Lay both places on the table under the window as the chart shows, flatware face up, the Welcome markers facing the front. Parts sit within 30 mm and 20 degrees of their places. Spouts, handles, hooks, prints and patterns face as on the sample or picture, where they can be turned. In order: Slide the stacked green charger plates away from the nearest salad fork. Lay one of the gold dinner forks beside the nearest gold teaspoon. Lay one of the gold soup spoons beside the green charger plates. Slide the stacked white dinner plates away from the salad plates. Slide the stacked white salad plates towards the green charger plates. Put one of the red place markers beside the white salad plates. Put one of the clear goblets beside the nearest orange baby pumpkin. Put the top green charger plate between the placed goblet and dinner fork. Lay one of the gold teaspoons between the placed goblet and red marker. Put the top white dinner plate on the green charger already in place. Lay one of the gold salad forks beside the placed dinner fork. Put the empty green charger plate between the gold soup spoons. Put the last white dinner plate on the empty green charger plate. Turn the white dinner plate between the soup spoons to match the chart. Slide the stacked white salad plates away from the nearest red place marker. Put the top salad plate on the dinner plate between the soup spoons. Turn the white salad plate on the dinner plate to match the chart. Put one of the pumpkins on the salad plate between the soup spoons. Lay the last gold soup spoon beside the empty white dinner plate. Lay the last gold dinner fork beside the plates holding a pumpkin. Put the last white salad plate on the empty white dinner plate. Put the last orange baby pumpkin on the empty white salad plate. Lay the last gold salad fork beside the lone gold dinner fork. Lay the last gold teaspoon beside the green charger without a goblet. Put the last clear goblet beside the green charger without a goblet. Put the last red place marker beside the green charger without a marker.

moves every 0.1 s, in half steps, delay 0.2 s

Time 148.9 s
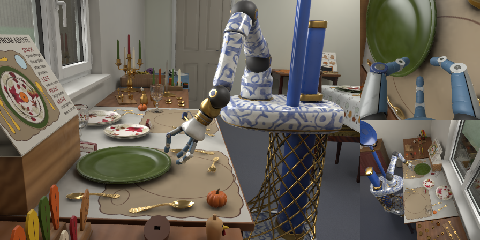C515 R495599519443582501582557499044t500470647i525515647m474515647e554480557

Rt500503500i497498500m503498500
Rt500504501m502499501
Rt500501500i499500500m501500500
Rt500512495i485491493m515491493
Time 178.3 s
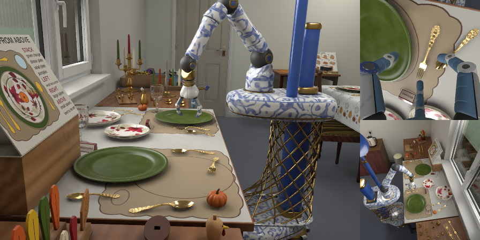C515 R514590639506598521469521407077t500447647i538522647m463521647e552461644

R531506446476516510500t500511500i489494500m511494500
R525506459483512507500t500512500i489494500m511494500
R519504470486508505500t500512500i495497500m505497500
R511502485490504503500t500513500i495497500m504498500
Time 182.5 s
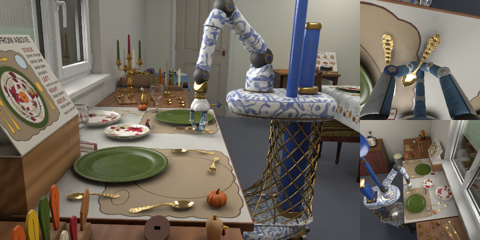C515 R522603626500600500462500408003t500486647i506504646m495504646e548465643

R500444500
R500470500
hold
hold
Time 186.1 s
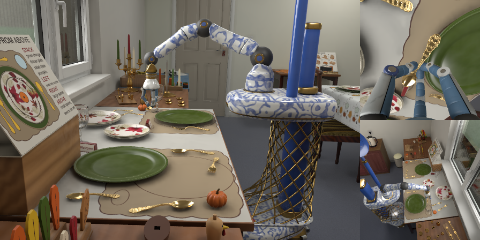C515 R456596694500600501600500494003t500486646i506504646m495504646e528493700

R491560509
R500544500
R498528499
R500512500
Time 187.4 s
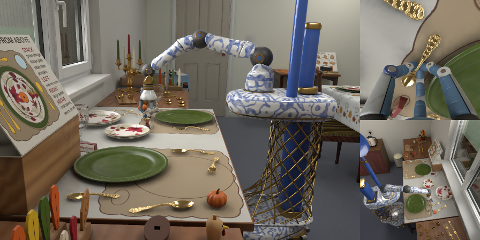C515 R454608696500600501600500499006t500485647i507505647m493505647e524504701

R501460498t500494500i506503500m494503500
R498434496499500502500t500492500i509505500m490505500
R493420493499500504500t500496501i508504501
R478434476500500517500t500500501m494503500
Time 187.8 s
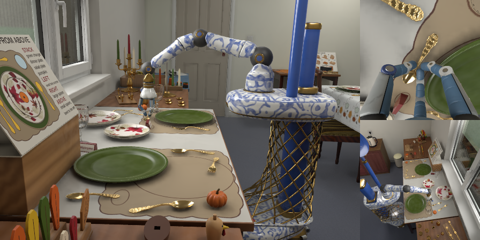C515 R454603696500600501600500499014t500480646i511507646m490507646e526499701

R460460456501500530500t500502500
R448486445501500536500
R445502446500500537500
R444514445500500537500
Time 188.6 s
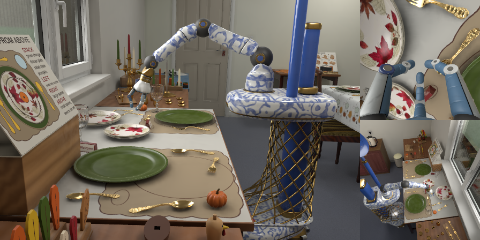C515 R436594679460592501592540499025t500479647i517510647m482511646e526490689

R473514473500500520500
R485508487501500513500
hold
R500500500
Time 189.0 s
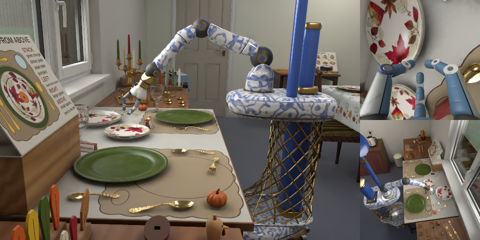C515 R428596671445583501583555499025t500479647i517510647m482511646e523491678

hold
hold
hold
Rt500485500i493496500m507496500
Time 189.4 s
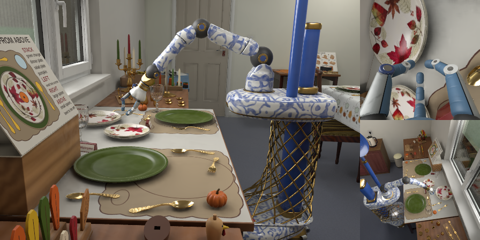C515 R428596671444583501583556499025t500479647i517510647m482511646e523491677

Rm507496500
Rt500484500i492495499m507496500
Rt500487500i492495499m508495499
Ri494497499
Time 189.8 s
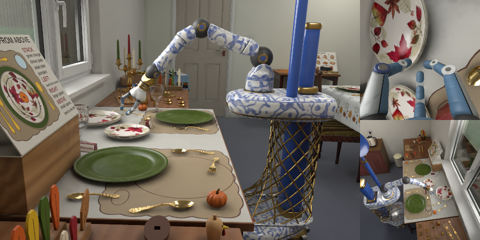C515 R428596671444583501583556499026t500466647i512507647m487508647e523491677

hold
hold
hold
hold
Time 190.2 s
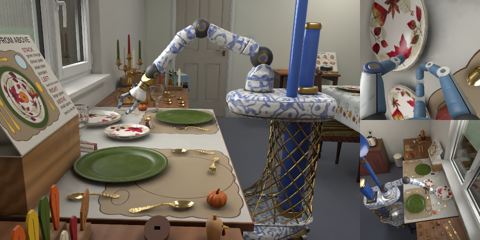C515 R428596671444583501583556499024t500455647i507504646m493504646e523491677

R492516504
R484530506
R478530506
R479518505
R482508504
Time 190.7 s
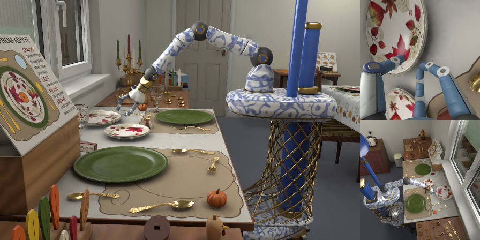C515 R424601672444583501583556499024t500455647i507504646m493504646e521496679

R483502500
R483502500
R483500500
R487500501501500506500i498499499
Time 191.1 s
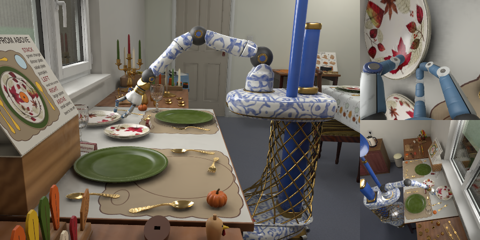C515 R421602672444583501583556499025t500455647i507504646m493504646e520501681

R491500499501500513500i497496497m503497498
R494504498499500522500i496493496m504494497
R497506498499500529500i495489494m506490495
R497502498500500534500i494486494m507488494e504520355
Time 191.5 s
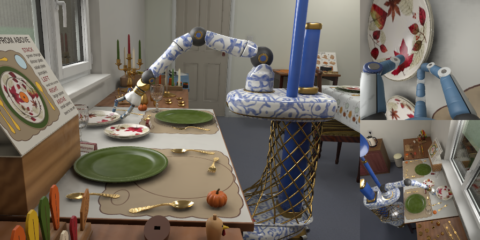C515 R421603672436577501577564499026t500455647i507506646m493506646e520500675

R491496499501500540500i493486493m508488493
R489488502502500541500i492488494m506492496
R487484501504500540500i494495498m503500499
R486484499502502531500i494499499m502504501
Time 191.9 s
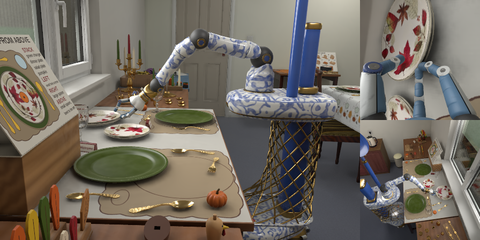C515 R421603672421561500561579499022t500455647i506499644m494499644e521506649

R484486501501502526500i495503500m502505501
R486484502502500518500i496503499m502502500
R480484500501500513500i497501498
R474484501i498498497m503497498
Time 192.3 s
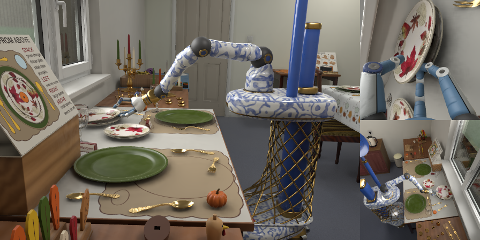C515 R418600671411546501546589500025t500455647i505506647m492506647e522513642

R473484500i499494496m505493496
R472484502i499491496m507490494
R472486502m507490494
R473486500i497492497m507491494
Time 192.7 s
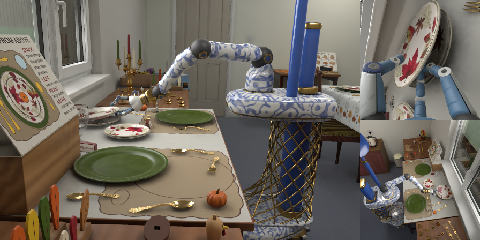C515 R413598672410544501544590500024t500455647i507504645m494504646e521515643

R476486500i495494498
R482490502i493498499m505497497
Ri496502500m502502500
Ri497503500m500503501
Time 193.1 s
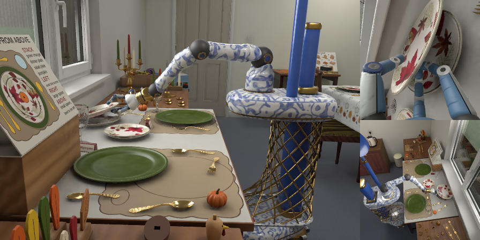C515 R409596672410544501544590499022t500455647i508500645m495499644e521516645

R498494499i498501499m500502501
hold
Rt500510500i507504500m493504500
Rt500510504
Rt500515501i508502500m492502500
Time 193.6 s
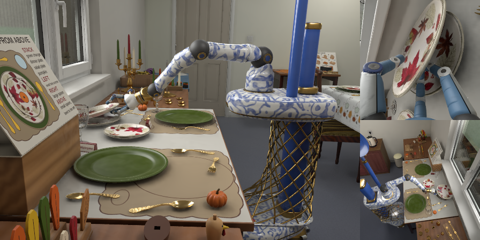C515 R408596672410544501544590499026t500456647i508506647m494506646e521516645

Rt500518498i510500499m490500499
Rt500521496i511498499m489497499
Rt500519495i511496498m488496498
Rt500518495i511497498m489497498
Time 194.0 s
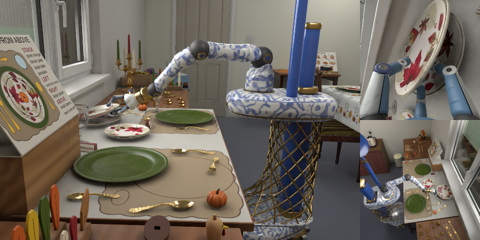C515 R408596672410544501544590500027t500476647i517512647m484512646e521516645

Rt500517494i511500499m491499498
hold
Rt500512494i511512502m489512501
Rt500515492i512517502m488516502
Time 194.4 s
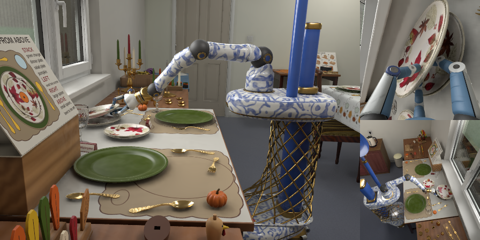C515 R408596672410544501544590500028t500497642i530513645m472513644e521516645

Rt500516492i512517501m488517502
Rt500505498i512512500m486512500
Rt500505492i507499500m490500500
Rt500509487i500486500m497487499
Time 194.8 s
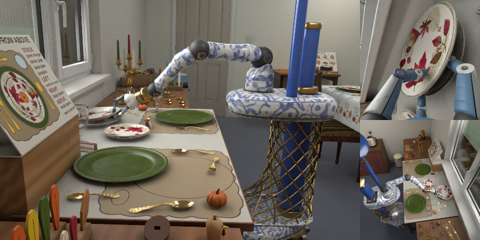C515 R408596672410544501544590500065t500514634i542534647m459534646e521516645

Rt500509489i496484500m506483499
Rt500507490i494488500m509487499
Rt500507490i493490500
Rt500509489i492490500m509489500
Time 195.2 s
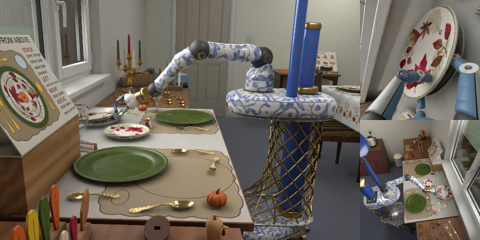C515 R408596672410544501544590500073t500519626i547532647m453531645e521515645

Rt500510488i491490500m510489500
Rt500511488
hold
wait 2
R502494501501500506500
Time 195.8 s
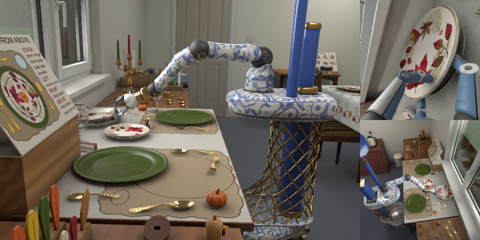C515 R408596672410544501544590500075t500521625i546534647m454534645e521515645

R503490500501500508500
R503488500500500510500
R503486500500500510500
R504484501499500512500
R506482499499500514500t500502494
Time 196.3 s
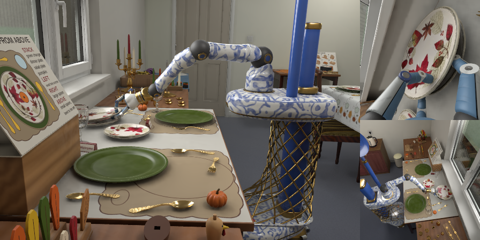C515 R409594672409540501540591500076t500522625i546535647m454534645e521516643

R507480500500500517500t500501496
R509478501500500520500t500501497
R510480500500500520500t500503495
R514484501501500523500t500507492
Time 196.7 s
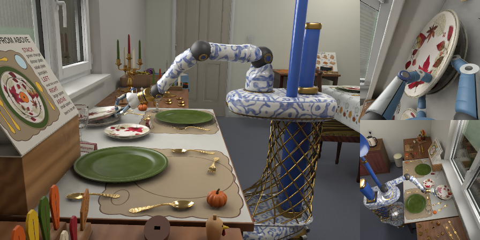C515 R410591672405532501532595500073t500518627i546535647m454534645e522517640

R524482500500500524500t500511489
R534474500500500524500
R544462500500502517500
R553452499500502510500e516462474
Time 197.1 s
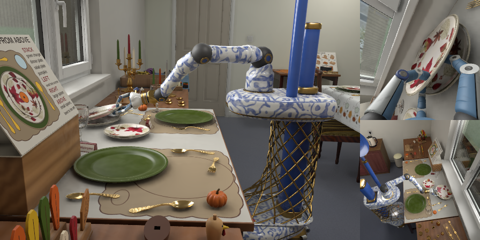C515 R414587671402519501519598500072t500515630i546536647m454535645e524520636

R558444498500500507500e518448478
R557446499500500507500
R547452500500500507500m508482500
R536462499i492482501m507482500
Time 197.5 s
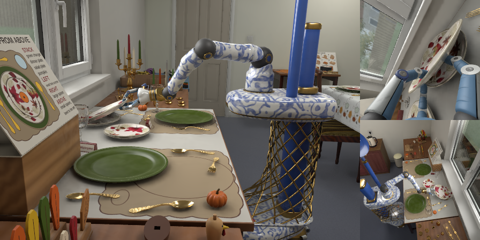C515 R425578671401514502514599500073t500513634i546540646m455538645e528510631

R520478500t500515482
R506490502500500507500
hold
hold
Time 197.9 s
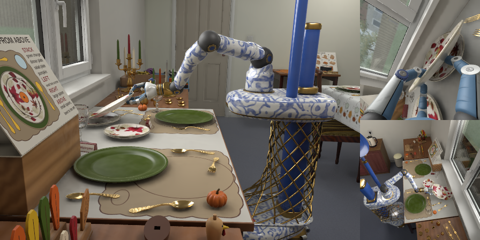C515 R431572671401513502513599500072t500511635i547540646m455538645e530506629

hold
hold
R501476498
R503456500
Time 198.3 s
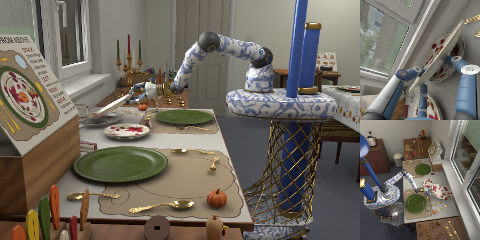C515 R431573671401512502512599500072t500511635i547540646m455538645e530506629

R502446501
R500450500
R500468500501500506500
hold
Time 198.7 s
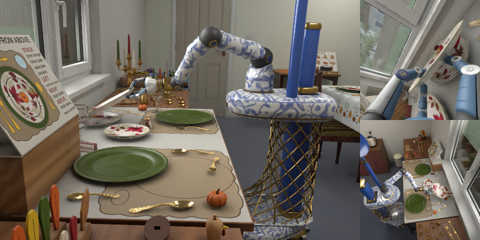C515 R431564671401512502512599499073t500512634i546540646m455538645e533499629

hold
hold
R516478499500506507500
R533460499500514507500
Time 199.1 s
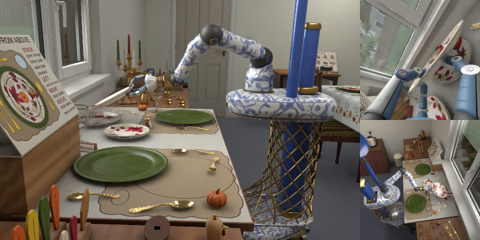C515 R431562672401512502512599500072t500511635i546540646m455538645e533498628

R556440498500524507500
R569428500501532506500
R579424500501538506500
R584428499499540504500e600452439
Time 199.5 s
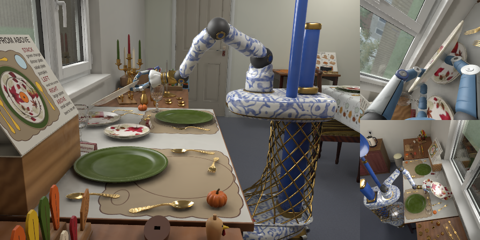C515 R441552672402511517511599498072t500511635i547540646m455538645e543488622

R584436499499540504500e611492418
R583442501501540506500e623538394
R583450501503540507500e629594383
R583458501503540507500e627656385
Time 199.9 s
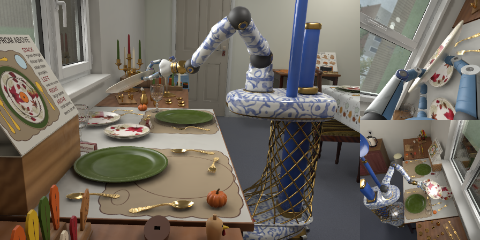C515 R459540673411513543511599494072t500512635i546540646m455538645e566483607

R579468500501538508500e619722401
R572476495501534508500e600760437
R572486493503534507500
R578496497504538505500e551720515
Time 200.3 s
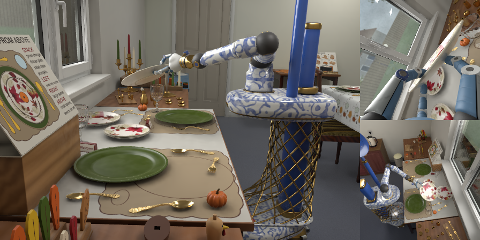C515 R477535673427513567509599491072t500512635i547540646m455538645e589518588

R583510501505540506500e544648524
R585524505505542506500e539586521
R583544505505540506500e537556517
R580562506505540504500e535540513
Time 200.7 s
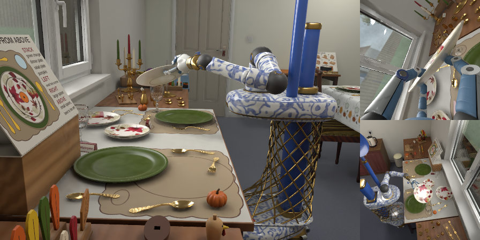C515 R492538673445513582507599489072t500511635i547539646m455537645e600548590

R570578506505534504500e529522508
R556590504503528502500e519508504
R540592502503520502500e510498500
R528588503502514501500e500498500
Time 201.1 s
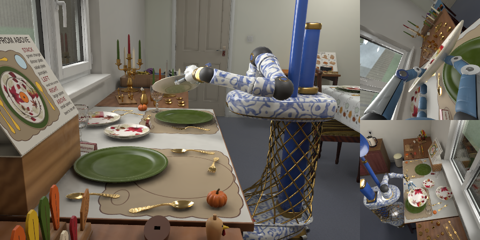C515 R507554674465512593503599489072t500512635i547539646m455537645e606551591

R516584502e491494499
R510580503500504500500e485490497
R506576499496502499500e485492497
R502568497490502497500e487496498
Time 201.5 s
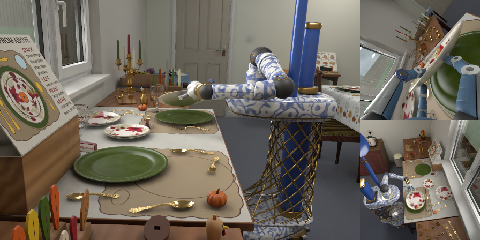C515 R511575674472513595503599487072t500512635i547540646m455538645e604549590

R504560495485500494500e487492498
R504552495482500494500e488486496
R502544494482500494500e485476494
R502538494484500496500e484478496
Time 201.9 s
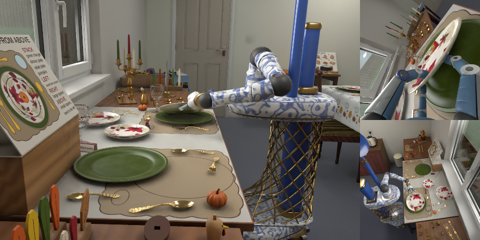C515 R512586673473524593506597476072t500515631i546537647m455535645e602546589

R501534498485500497500e484480496
R502532501485500497500e481478496
R502530501486500495500e480482498
R500528500486500495500e482480497
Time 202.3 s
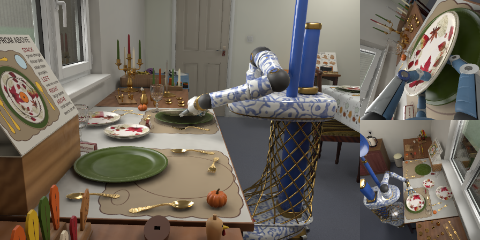C515 R512595672474536589509593465071t500518628i546534647m455533645e598541588

R500526500490500497500e484486498
R500520500491500499500e484494501
R502512501
R502504501i494490500
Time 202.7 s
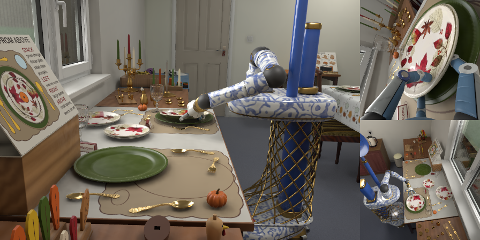C515 R512601672475544586511590457070t500519627i545532647m455531645e594538588

Rt500507491
R500498500501500498500
hold
Rt500507491i493492500m507491500
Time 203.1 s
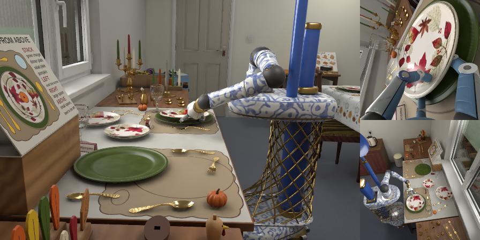C515 R512601672475545586512589457070t500519627i545531647m455531645e594539588

R500504500t500504496i497496500m503495500
R500512500t500499500i501500500m499500500
R500512500501500498500i501500500
R500510500t500498500i502502500m498501500
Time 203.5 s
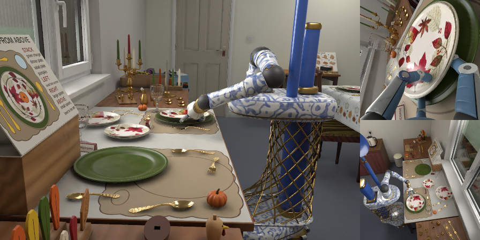C515 R512602672475545586512589457069t500518627i545530647m455531645e594539588

R501502496t500498499i503504500m498503500
R503490490t500495502i505505500m496504500
R504482484t500478512i513507499m490506500
R507476480t500465515i520509498m484507500
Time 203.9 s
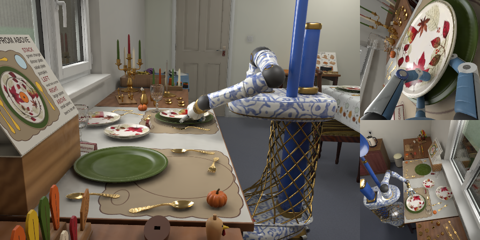C515 R512602672475545586513589457068t500514628i547531648m453531646e594538588

R507478480500500500500t500456514i525510496m479507499
R506482482t500457508i524509495m478508498
R503486485t500465504i512504497m484505498
R503492490t500468501i503501500m497500501
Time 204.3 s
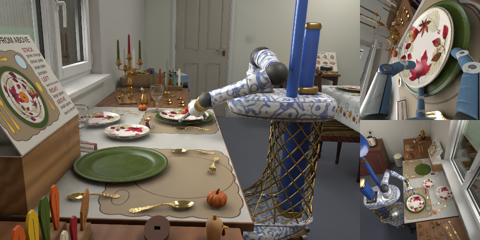C515 R513598668475545586513589457117t500467646i574542645m430542645e597535587

R502492487t500474499i495498502m505497502e513500499
R507490480t500478499i494497502e517500500
R508482476497500500500t500484500i494498502m503499501e518486498
R508474476494500498500i497499501
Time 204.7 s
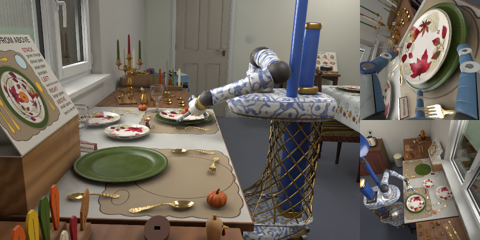C515 R514596664475545586513589457142t500430647i574542645m428541646e600534587

R505470479492500497500t500494500
R503470485492500497500
R501478491494500498500
R502490497
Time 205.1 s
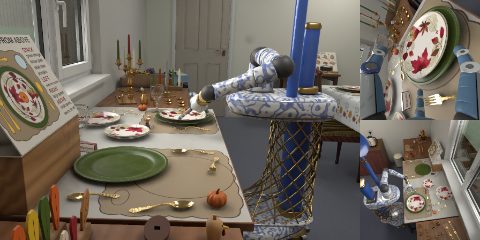C515 R516590660476550583514587452142t500419647i571541646m428541646e602526587

hold
hold
R500498497498500499500i499499500m501499500
R502496477494496498500t500506499i494497500m506497500
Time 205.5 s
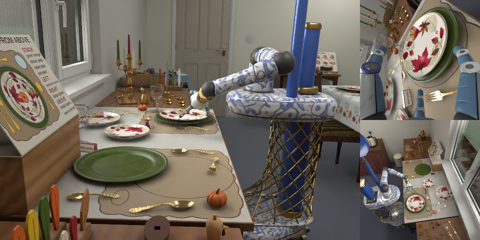C515 R516589659476551583515586451142t500418647i571541646m429541646e602524587

R507492453490488497500t500511500i490494500m510494500
R512486425484480496500t500511500i490494500m510494500e547448507
R515484405479476492500t500509500i490494500m510494500e546434511
R514484392477474488500t500506500i490494500m510494500e543424516
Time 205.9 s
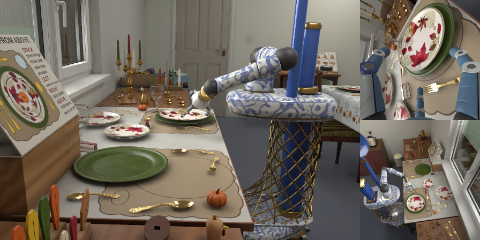C515 R517587648470559575522581446123t500430647i560535647m440535647e607517587

R514486389475472487500t500505500i490494500m510494500e533426519
R515488387475472487500t500505500i490494500m510494500e526432522
R515490387476472485500t500507500i490494500m510494500e516436522
R513494386477472484500t500508500i490494500m510494500e505440521
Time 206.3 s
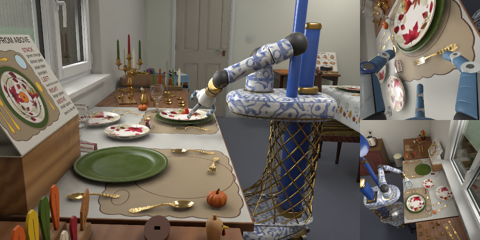C515 R520585627463572559538570439103t500436647i549528647m450529647e615503591

R512494388478472482500t500509500i490494500m510494500e496444519
R514496389478472482500t500509500i490494500m510494500
R514500389480472480500t500509500i490494500m511494500
R513502386480472480500t500508500i489494500m511494500e472464512
